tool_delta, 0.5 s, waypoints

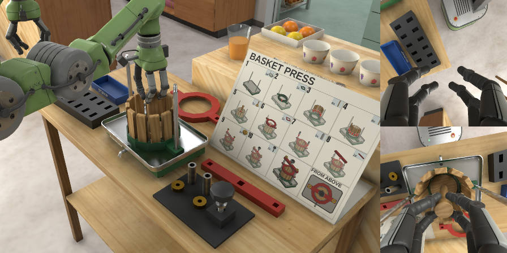R -102 553 923, -1 100 -1, -57 1 82, 7, tips 18 -11 147, 18 11 146, -18 11 146, -18 -11 146. L -488 507 1135, 0 100 -1, -94 0 -33, 53, tips 18 34 147, 18 -34 147, -18 -18 147, -18 19 147. Base. Camera 728, 0 58 81, 100 -1 0

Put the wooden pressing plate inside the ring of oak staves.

R500500503499499500507t500497500i500503500m500503500r500497500 L500500500500500500501i500499500m500500500r500500500 B500500500
